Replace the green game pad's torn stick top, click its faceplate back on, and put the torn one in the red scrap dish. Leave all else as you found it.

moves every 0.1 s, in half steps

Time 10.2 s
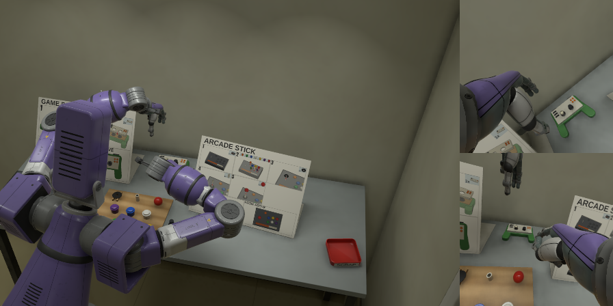C540 R450811591472594521554497584000t532578594i529610621m505540564r490537559e509778513 L441789642500600502468502405074t515497624i524409626m507409625r490460566e360759599

R507570571507502507500 L570578520504492498500e565530498
R510564570507502507500 L563584518504492498500
R510554565506502506500 L547584517501492499500
R511548561504502504500 L536586515501492499500
R511538555504502504500 L520578514504492498500
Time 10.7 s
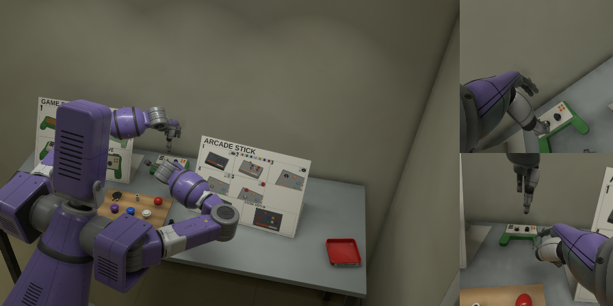C540 R452827608467591525555497584000t532578594i529610621m505540564r490537559e506788518 L455811647501600503475503403074t515497624i524409626m507409625r490460566e375769598

R511534549504502504500 L509574511504494498500
R511528541 L497564511501494499500e501528501
R509522531 L490556507e494522503
R508520524503502500500 L486548506500496500500e489520503
R505514515 L486538503
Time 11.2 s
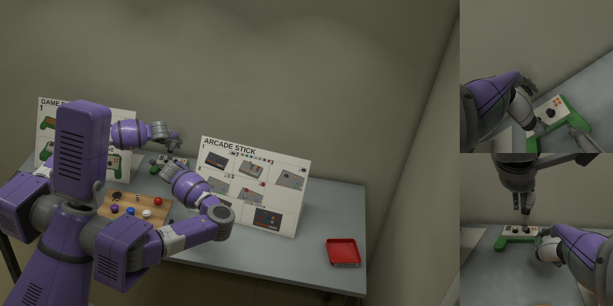C540 R454833617466590527556496583000t532578594i529610621m505540564r490537559e502793522 L453827649501600504479505402074t515497624i524409626m507409625r490460566e376777598

L489528503501498499500
R501500501 L492520500
hold
hold
hold
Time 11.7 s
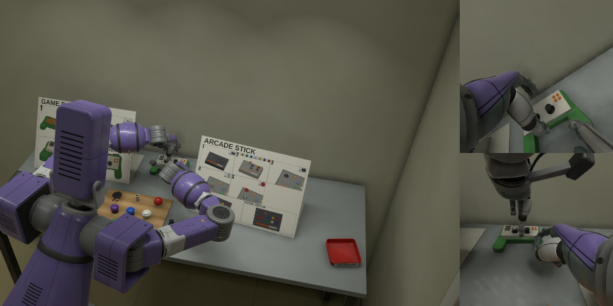C540 R454834617466590528556495583000t532578594i529610621m505540564r490537559e502793522 L452830649501600505480505402074t515497624i524409626m507409625r490460566e374780599

R507506510 L504502501t500496500i500504500m500504500
R513514518 L508504500t500493500i500502500m500503500
R515522519500498503500 L514508497t501479499i499509500m500510499r500500498
R515524517 L514508497501500501500t500498500i500500499m500501500r501500500
R510524510 L514510497t500504500i500500499r500500501
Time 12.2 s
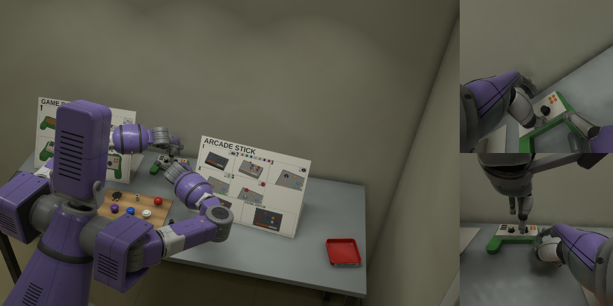C540 R458838621465590527555496583000t532578594i529610621m505540564r490537559e501795523 L455832649501600506480506402056t516486624i523414625m507415625r490460565e377780598

R504520504 L514512497i501497500r500500501
R500518503 L513512495
R500516500 L510510498
R498520496 L508512500
R497526494i499500500 L506512500
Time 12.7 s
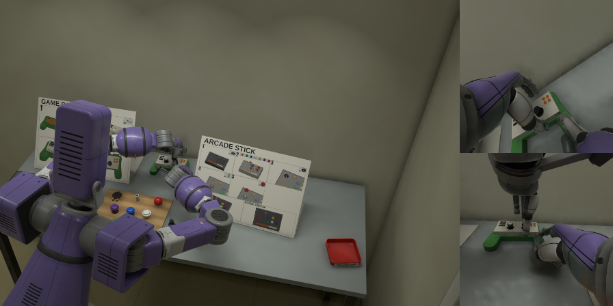C540 R458842621465589529555494583000t532578594i531612621m505540564r490537559e501797522 L458835648501600506479506402066t515493624i524412625m507413625r490460566e380782597

R496534496 L506512500
R497538497i497497501 L503512503
R497540497i496496502 L503510503
R497540500i495495502 L502508504
Ri495495503 L502506504
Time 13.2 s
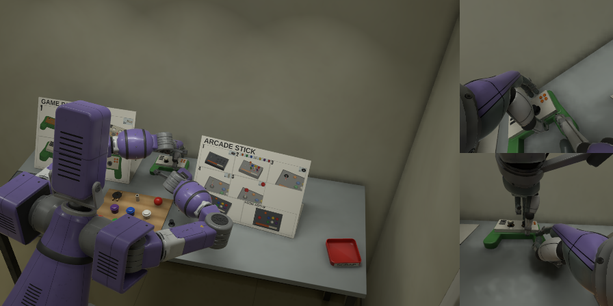C540 R457844620467588534556490582000t532578594i533616618m505540564r490537559e501800521 L458836647501600506480506402066t515493624i524412625m507413625r490460566e381783596

Ri494493503
hold
Ri493491504
Ri492490504
Ri492490505
Ri491489505 L502506507
Ri491488505
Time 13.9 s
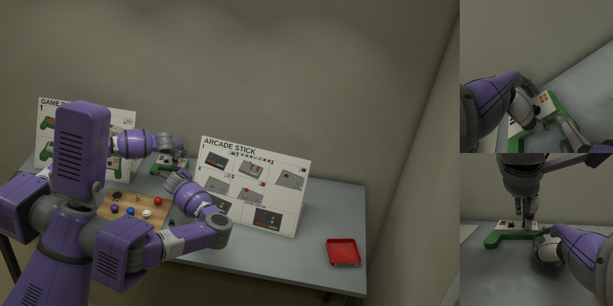C540 R457844621467588534556489582000t532578594i532616619m505540564r490537559e501801521 L458837648501600506480506402066t515493624i524412625m507413625r490460566e381784596

Ri490487505 L502506507499500501500
Ri490486506
R500536500i490485506
Ri490484506
R501540499i490482506 Lt500495500i500504500m500504500
R500548497i490481506 L503504503499500499500t500489500i500509500m500510500
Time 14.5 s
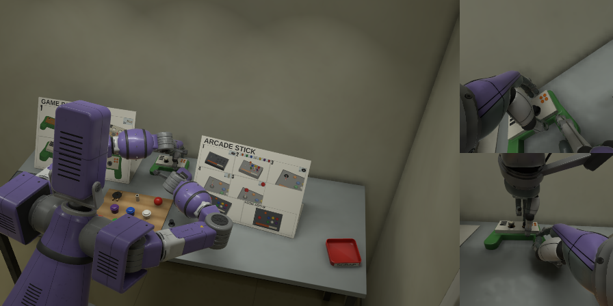C540 R457844621467588535555488583000t532578594i530615620m505540564r490537559e501801521 L458837648500600506480505402065t515493624i524413625m507413625r490460566e382784596

R498554496i490481506 L504504501t500487500i500512500m500512500
R498554496i490480506 Lt500488500i500512500m500512500
Ri489478507 L502506504t500499500i499500500m500501500
Lt500497500i499500500m500501499r500500498
Ri489476507 Lr500500497
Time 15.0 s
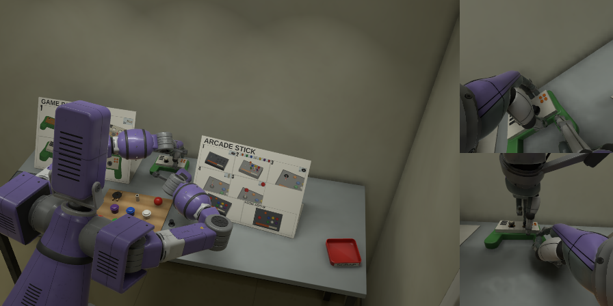C540 R457844621468587537555486582000t532578594i531616619m505540564r490537559e501802520 L458837648501600505480505402053t515487625i524418626m507419626r490460565e381784596

Ri489475507 L502510504
Ri488474507 L502514504r500500497
Ri488473507 L502516504
Ri488472507 L502518504
Ri488471507 L502518504
Ri488470507 Lt501497500i500502500r500499499
Ri488469507
hold
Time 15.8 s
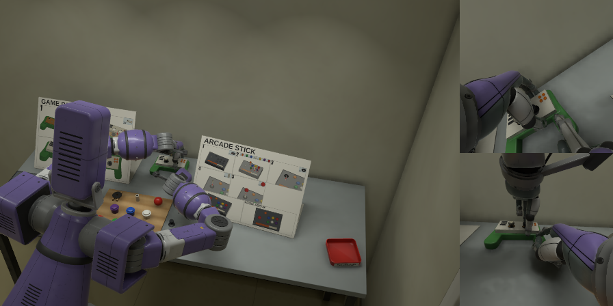C540 R457844621468587537555486582000t532578594i531615619m505540564r490537559e501802520 L458837648501600505480505402053t515487624i524418626m507419625r490459561e382784596

Ri488468507 Lt502491499i500505499m499506499
Ri488467507 Lt503476496i499512499m499512498
Ri487466507 Lt504462490i498520497m499520495r500500498
Ri487465507 Lt505457487i498522496m499522494
Lt505456485i498524495m500523493r500499497
Ri488464506 Lm500523493
L500516506r500499498
Ri488464506 L500510506r500499498
L502504504
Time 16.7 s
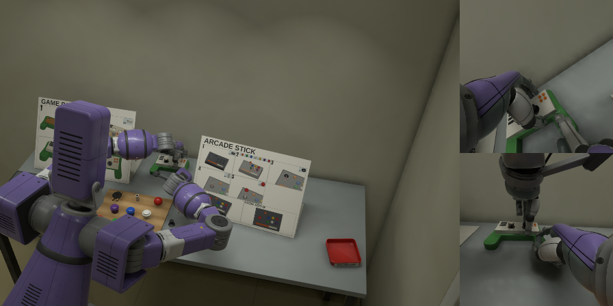C540 R457844621468587537555485582000t532578594i530613620m505540564r490537559e501802520 L458837647501600505480505402049t515484624i524420626m507420625r490457557e381784596

L502500504
L503496506
L503492506
L502492504
Ri487465506 L502496504
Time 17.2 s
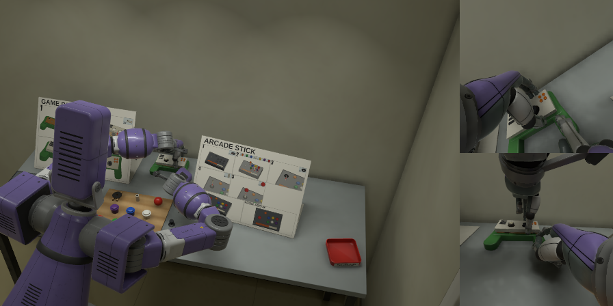C540 R457844621468587537555485582000t532578594i530613620m505540564r490537559e501802520 L458836648501600505480505402049t515484624i524420626m507420625r490457556e381783596

L502498504
L502500504
hold
hold
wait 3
L502506504
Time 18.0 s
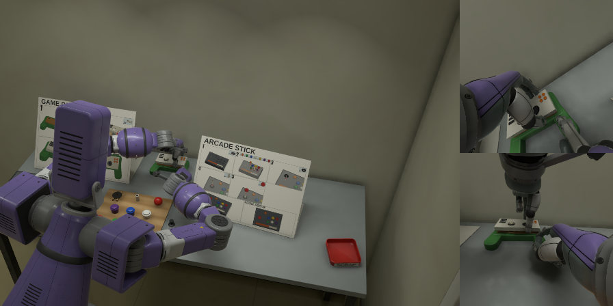C540 R457844621468587537555485582000t532578594i529613620m505540564r490537559e501802520 L458835648501600505480505402049t515484624i524420626m507420625r490457556e381783596

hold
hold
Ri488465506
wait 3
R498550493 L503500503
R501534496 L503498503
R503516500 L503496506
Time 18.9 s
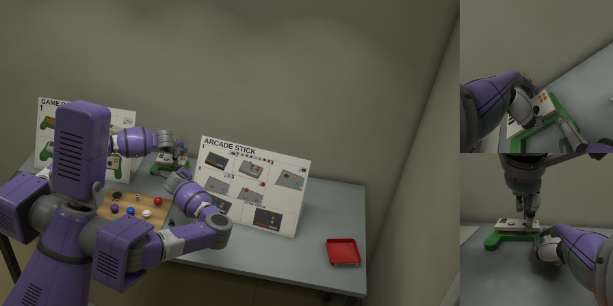C540 R457843622467588535555487583000t532578594i528611621m505540564r490537559e501801520 L458834648501600505480505402049t515484624i524420626m507420625r490457556e381783596

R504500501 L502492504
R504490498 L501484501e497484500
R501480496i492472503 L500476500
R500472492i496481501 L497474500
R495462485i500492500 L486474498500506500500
